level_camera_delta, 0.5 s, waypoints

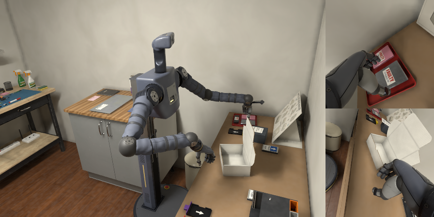R 167 834 1111, -1 100 0, 80 1 60, 35, tips 15 22 125, 21 72 125, 4 72 126, -12 72 121, -28 75 109. L 642 916 1787, 0 100 1, -33 1 -94, 84, tips 15 3 124, 21 -96 125, 4 -96 125, -13 -97 122, -27 -97 106. Base. Camera 1789, -3 41 91, 100 7 0

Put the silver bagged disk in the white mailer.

R500500500500500500501t500500500i500500500m500500500r500500500l500499500 L504551497500500500499t500500500i500500500m500500500r500500500l500500500 B500500500
